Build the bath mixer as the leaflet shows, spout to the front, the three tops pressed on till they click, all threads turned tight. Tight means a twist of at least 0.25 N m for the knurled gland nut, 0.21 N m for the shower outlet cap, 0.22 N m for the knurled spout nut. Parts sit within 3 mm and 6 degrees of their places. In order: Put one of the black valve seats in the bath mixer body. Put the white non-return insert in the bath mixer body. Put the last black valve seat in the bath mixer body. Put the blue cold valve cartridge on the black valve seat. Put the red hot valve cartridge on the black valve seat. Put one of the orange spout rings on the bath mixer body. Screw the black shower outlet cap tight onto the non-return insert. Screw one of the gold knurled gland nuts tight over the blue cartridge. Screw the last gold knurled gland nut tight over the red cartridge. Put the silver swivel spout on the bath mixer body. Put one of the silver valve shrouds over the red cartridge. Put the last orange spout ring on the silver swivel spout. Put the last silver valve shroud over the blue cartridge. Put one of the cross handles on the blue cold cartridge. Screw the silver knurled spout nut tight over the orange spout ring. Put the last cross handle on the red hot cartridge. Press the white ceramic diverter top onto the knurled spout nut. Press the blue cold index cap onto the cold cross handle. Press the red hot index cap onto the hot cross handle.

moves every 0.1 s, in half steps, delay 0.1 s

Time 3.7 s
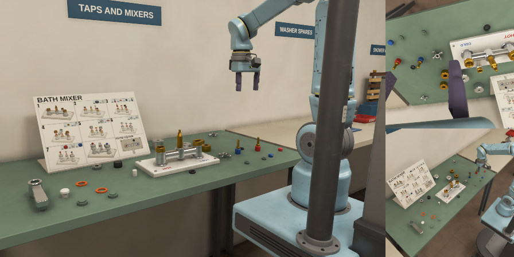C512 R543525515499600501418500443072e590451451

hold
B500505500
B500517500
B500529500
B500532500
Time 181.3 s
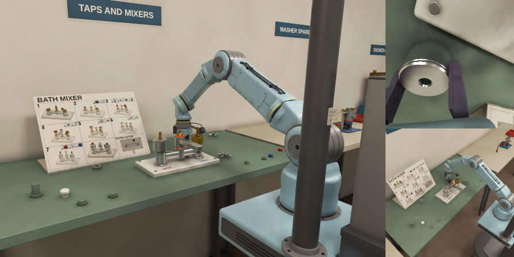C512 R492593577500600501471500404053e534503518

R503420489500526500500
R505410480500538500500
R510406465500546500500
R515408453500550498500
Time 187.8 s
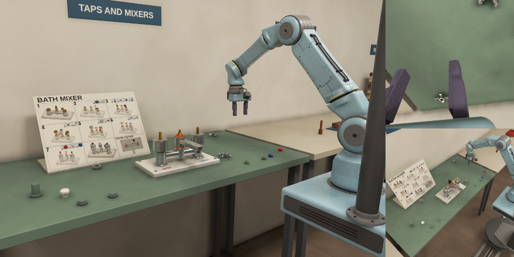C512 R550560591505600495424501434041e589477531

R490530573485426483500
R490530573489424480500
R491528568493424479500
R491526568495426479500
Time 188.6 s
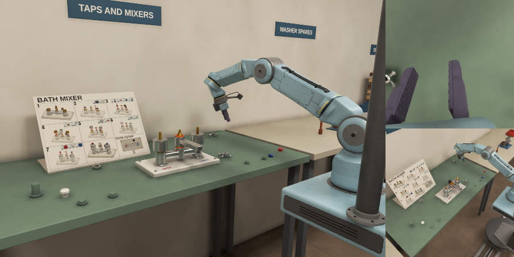C512 R546572622540591511527500404041e574512552

R488524573512424481500
R486524574514424482500
R482524577516424483500
R477526580519424487500
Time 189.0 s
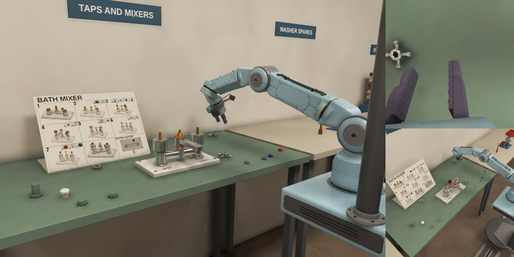C512 R543577638539582543574500433041e572518553

R478526584522424490500
R478526582523426492500
R476524570519438495500
R480518552514454498500
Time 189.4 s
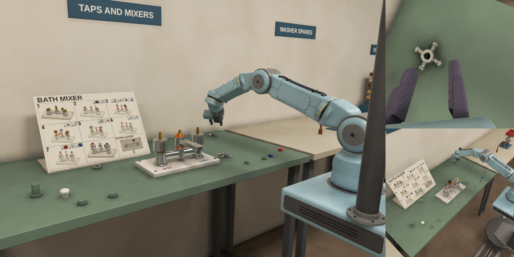C512 R539583655516571568598499478041e576520557

R489510530509474502500
hold
R498498499500498502500
R498498499
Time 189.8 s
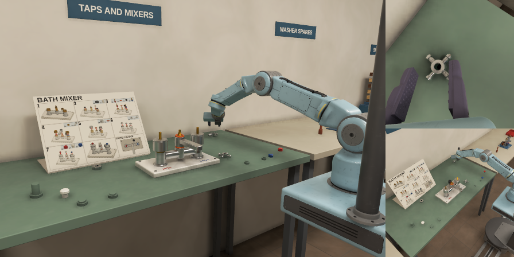C512 R538584659508569572599500490041e578521559

hold
R499502502
R492516508
R486530516
R486544516
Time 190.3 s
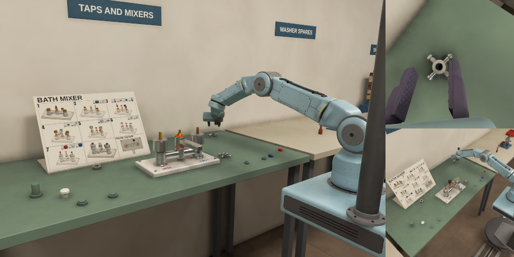C512 R536586660507569572599500490041e577527560

R490546511
R495538503500500500500
R496526501
R498512500
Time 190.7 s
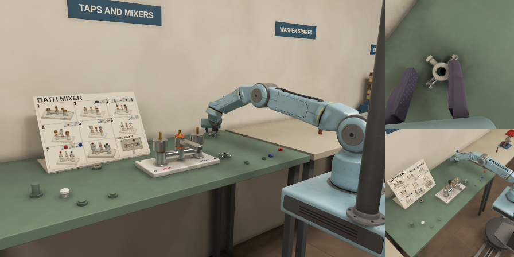C512 R535595662508569572599500489041e576535562

hold
hold
R500500500500500500460
hold
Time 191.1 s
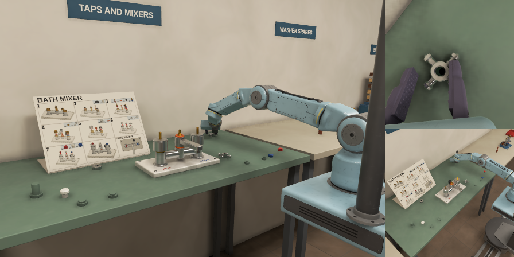C512 R534596662507569572599500489040e575536562

hold
hold
hold
hold
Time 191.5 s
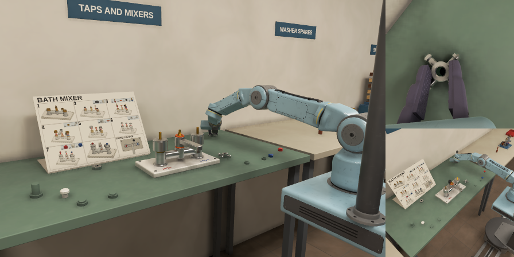C512 R534596662507569572599500489023e575536562

hold
hold
R497476488
R495454470
R487442441
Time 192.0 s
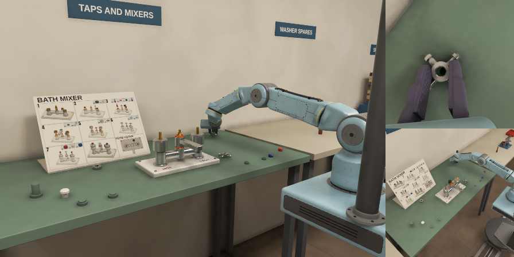C512 R534591659507569572599500490023e575529560

R483452418500498500500
R480456404
R480456398
R480460398
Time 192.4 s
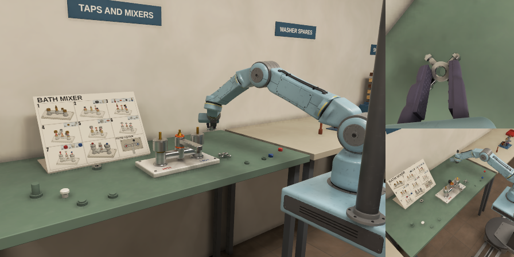C512 R529581640506568573600501491023e571507546

R480462398500498498500
R478464396
R478464396498498500500
R478466396
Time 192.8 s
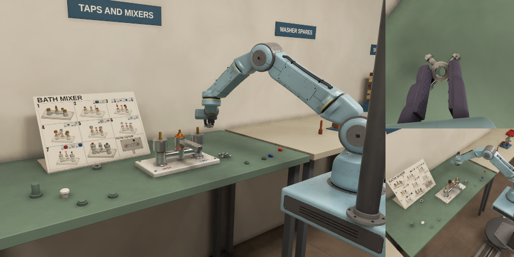C512 R524573617505569572600501493023e568493531

R480466396500498500500
R477468394
R477468394
R477468394500498500500
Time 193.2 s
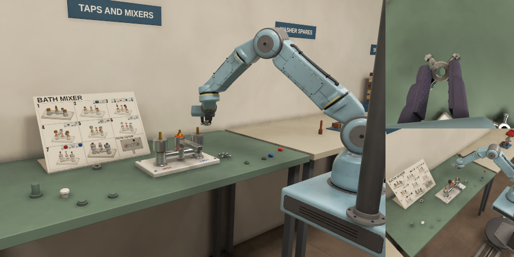C512 R520566594504569572600501494023e569483515

R478470396
R477472394500498498500
R477474394
R479476392
